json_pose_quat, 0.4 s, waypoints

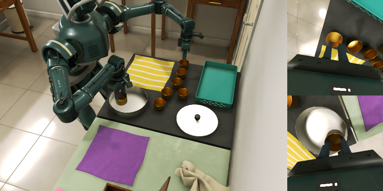R 335 -154 103, 2 0 -100, -11 -99 0, 33. L 481 316 91, 0 0 -100, 36 -93 0, 19. Base. Camera 917 -928 1057, -36 61 -70, 88 48 -2
{"right": {"position": [0.335, -0.154, 0.103], "rotation": [0.001, 0.998, -0.055, 0.012], "gripper": 0.033}, "left": {"position": [0.481, 0.316, 0.091], "rotation": [0.001, -0.983, -0.184, 0.001], "gripper": 0.019}, "base": [0.000, 0.000, 0.000]}

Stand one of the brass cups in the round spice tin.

{"right": {"position": [0.331, -0.156, 0.104], "rotation": [0.001, 0.998, -0.054, 0.011], "gripper": 0.046}}
